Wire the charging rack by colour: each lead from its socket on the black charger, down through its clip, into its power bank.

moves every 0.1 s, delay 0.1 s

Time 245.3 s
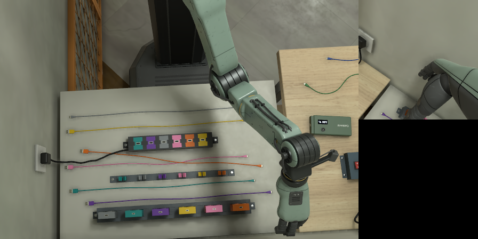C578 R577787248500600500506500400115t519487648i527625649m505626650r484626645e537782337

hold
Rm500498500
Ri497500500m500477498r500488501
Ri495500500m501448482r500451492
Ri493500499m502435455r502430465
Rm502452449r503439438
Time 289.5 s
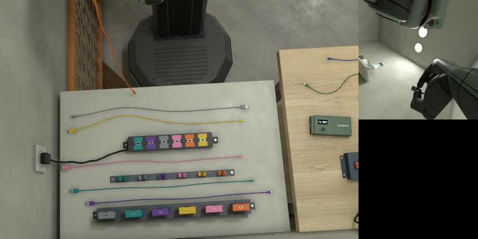C578 R464710373545497411533408520001t524542629i525570630m508554576r486551568e476805426

hold
hold
hold
hold
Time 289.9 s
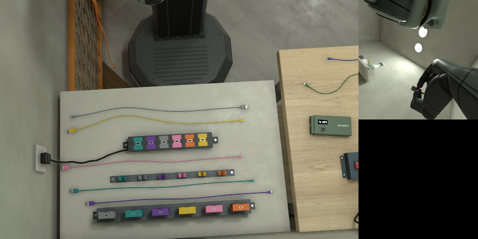C578 R464710373545497411533408520001t524542629i525570630m508554577r486551568e476805426

hold
hold
hold
hold
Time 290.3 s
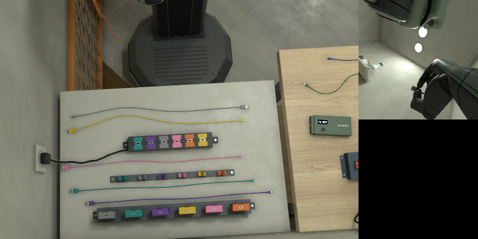C578 R464710373545497411533408520001t524542629i525570630m508554577r486551568e476805426

hold
hold
hold
hold
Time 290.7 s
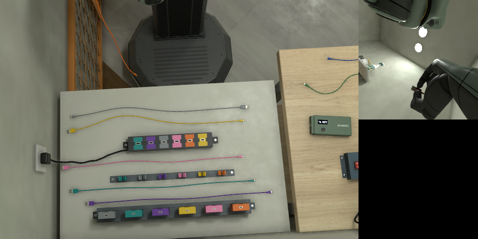C578 R464710373545497411533408520001t524542629i525570630m508554577r486551568e476805426

hold
hold
hold
hold
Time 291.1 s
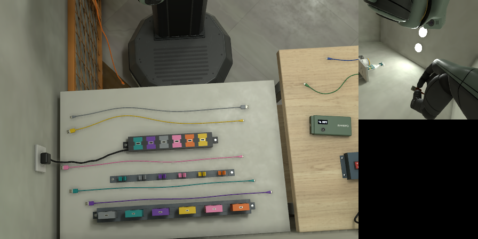C578 R464710373545497411533408520001t524542629i525570630m508554577r486551568e476805426

hold
hold
hold
hold
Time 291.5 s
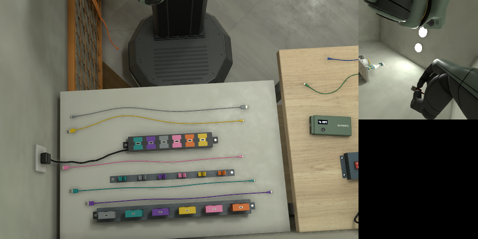C578 R464710373545497411533408520001t524542629i525570630m508554577r486551568e476805426

hold
hold
hold
hold
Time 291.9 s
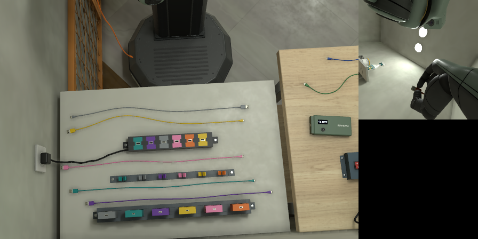C578 R464710373545497411533408520001t524542629i525570630m508554577r486551568e476805426

hold
hold
R500508499501501502500
R501518498503501505500
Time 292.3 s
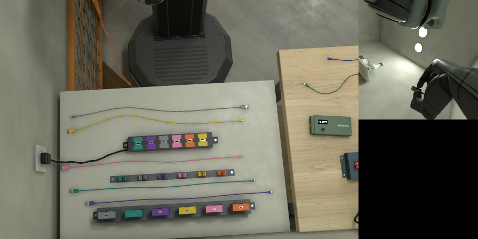C578 R464710373545497411533408520001t524542629i525570630m508554577r486551568e477806426

R501530497505502509500
R502541496507503512500t499506497
R502548495509504514500i501495498m500500499
R502551494510504515500t500507496i501494497
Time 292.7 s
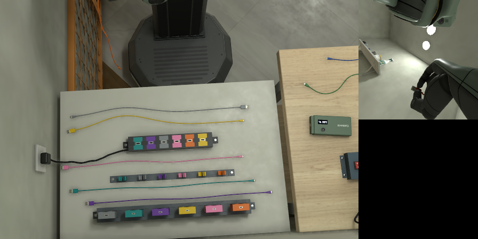C578 R465726371541511409547412511001t523542629i525570631m508554577r486551568e482807427

R503553494509504515500t500508496i501493497
R505553492508503514500t501509495i501492496
R509554488505502513500
R513555483502502512500r500500499
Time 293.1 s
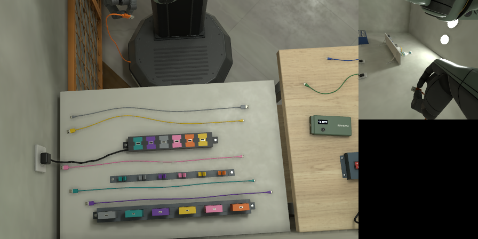C578 R467754367531529409566425498001t523542629i524570631m508554576r486551568e493809429

R517555479499500511500
R520556476498498511500
R521556473499497512500
R521553470500496513500
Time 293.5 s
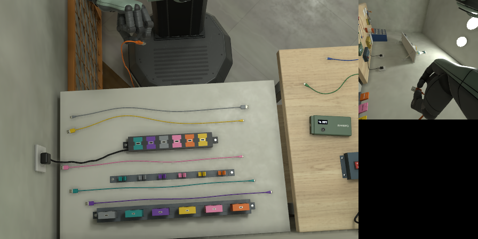C578 R475779356527532409578437502001t523542629i524570631m508554576r486551567e508809432

R522550466500495513500
R523547463500495514500
R526543459499496514500
R528539457498497514500
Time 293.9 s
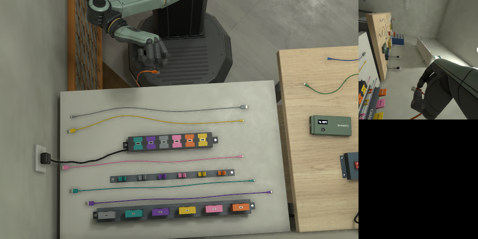C578 R484799342527536411588452508001t523542629i524570631m508554576r486551567e509809435

R529537457497499515500
R529535457496501515500
R530536456495502515500
R530536456494502516500
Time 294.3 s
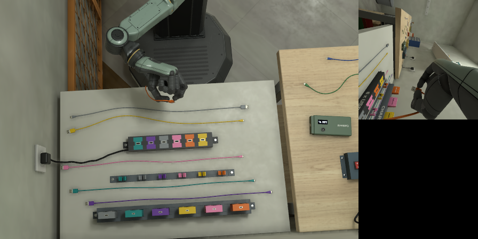C578 R499818320520536409597476511001t523542629i524570631m508554576r486551567e507809436

R527536459494503515500
R523534463495503513500
R516531471496502509500
R509526480497501504500
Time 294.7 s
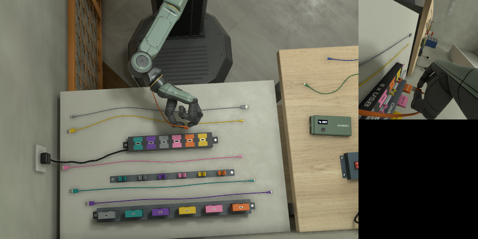C578 R509832305511533406599495510001t523542629i524570631m508554576r486551567e505809433

R503519488499501501500
R500511493
R499505497t500508496
Rt500505498i501495498
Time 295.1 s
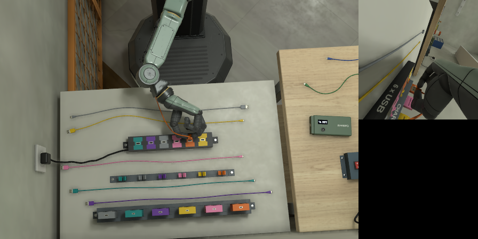C578 R510840301509531406600498509001t523542629i524570631m508554576r486551567e504809431

Rt500504498i501496498
Rr500500501
hold
Rm500500501
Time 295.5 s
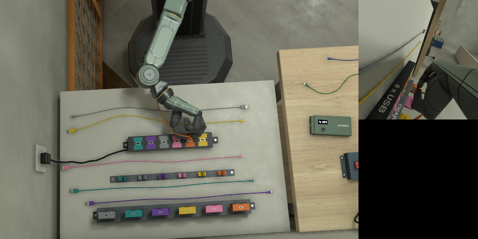C578 R510840301509532406600498509001t523542629i524570631m508554576r486551568e504809430

hold
hold
hold
hold
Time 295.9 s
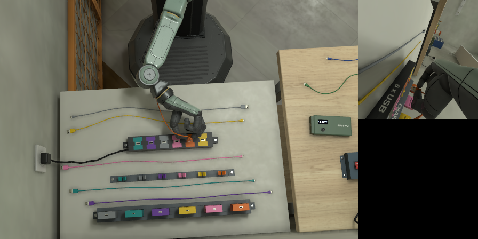C578 R510840301509532406600498509001t523542629i524570631m508554577r486551568e504809430

hold
hold
hold
hold
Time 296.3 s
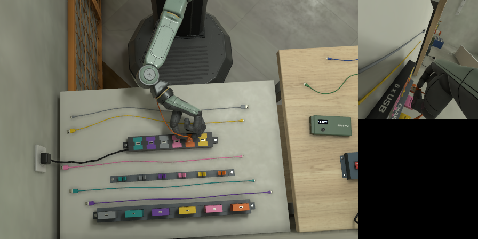C578 R510840301509532406600498509001t523542629i524570631m508554577r486551568e504809430

hold
hold
hold
R501503500501501500500
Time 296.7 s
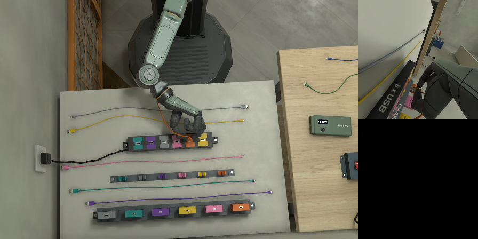C578 R510840301509532406600498509001t523542629i524570631m508554577r486551568e504809430

R501505501502503500500
R501507501502504501500
R502508501502504501500
R501507501502502500500
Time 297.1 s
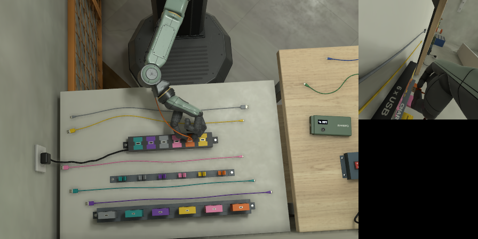C578 R510842301505534406600498504001t523542629i524570631m508554577r486551568e504809433

R500504501
R500502500
hold
hold
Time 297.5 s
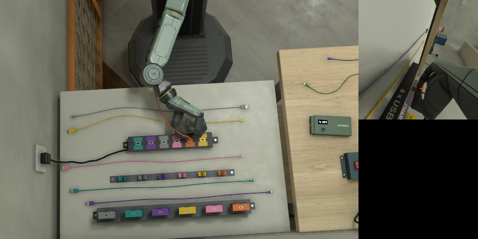C578 R510844301504535407600498503001t523542629i524570631m508554577r486551568e504809433

hold
hold
hold
hold
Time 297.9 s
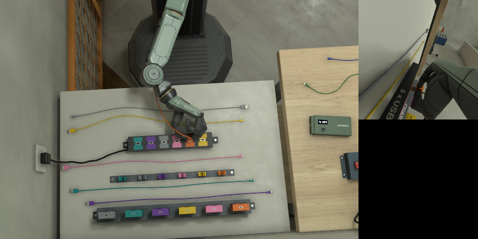C578 R510844301504535407600498503001t523542629i524570631m508554577r486551568e504809433

hold
hold
R500500500501500500500
R499500500502500500500
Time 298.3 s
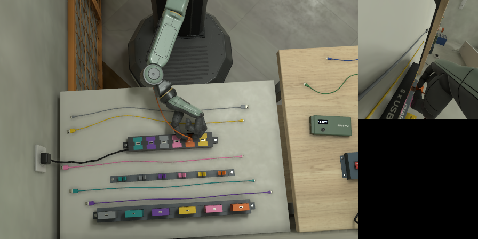C578 R510844301504536407600498503001t523542629i524570631m508554577r486551568e504809433

R499501500
R500502500
R500502500
R500502500
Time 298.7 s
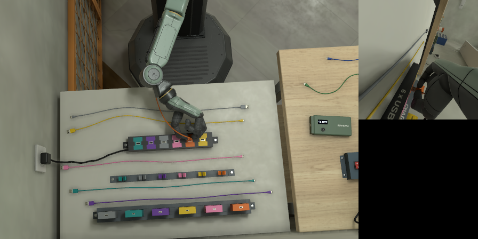C578 R510845301504537407600498503001t523542629i524570631m508554577r486551568e504809432

hold
R500501500
hold
R500501500
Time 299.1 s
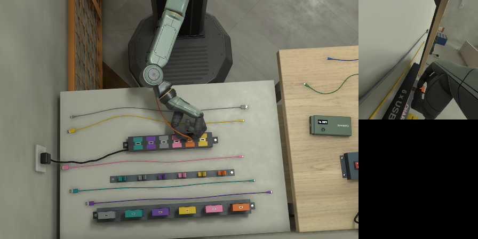C578 R510845301504537407600498503001t523542629i524570631m508554577r486551568e504809432

Rt500505498i501495498
Rt500506497i501494497m500500499
Rt500507497i501493497
R499501499500500498500t501506497i501494497
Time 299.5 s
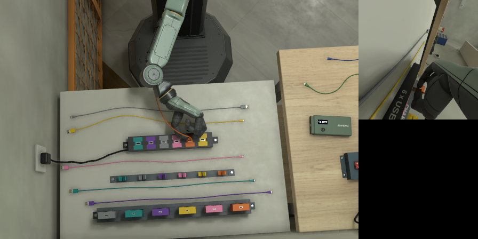C578 R510845302504537407600498503001t522542629i524570631m508554576r486551568e504809432

R498500499501500496500t500504498i500496498
R498500500501500496500t501505498i501495498
R499501500500500497500
R501501500499500504500
